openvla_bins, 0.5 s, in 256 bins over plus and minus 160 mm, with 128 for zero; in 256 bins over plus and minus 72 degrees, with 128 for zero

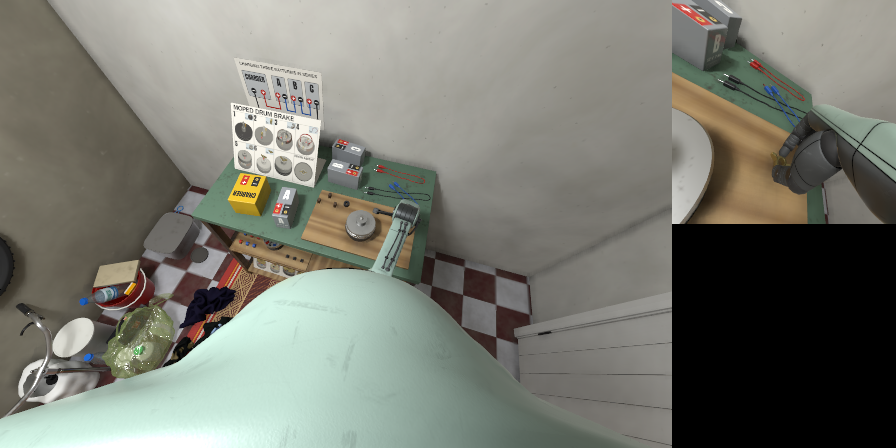R 263 -8 1035, 0 51 86, 49 -75 45, 6, tips 20 39 148, 21 74 149, 8 54 76, -13 52 68. Camera 928, 0 -51 -86

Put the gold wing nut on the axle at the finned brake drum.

110 94 66 128 119 114 0 128 127 128 128 130 129 128 127 130 128 127 130
